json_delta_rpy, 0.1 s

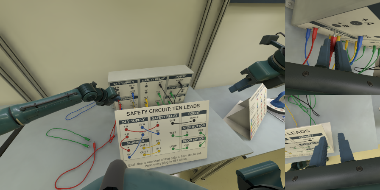R 337 -417 361, 42 0 -91, 1 -100 1, 22. L 591 32 169, 51 -49 -71, -1 -83 56, 11. Base. Head -12 40. Camera 112 -18 584, 75 -16 -64, -21 -98 0

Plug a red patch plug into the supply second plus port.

{"left": {"position": {"x": 1.9, "y": -0.1, "z": 0.2}, "grip": 0.00}}
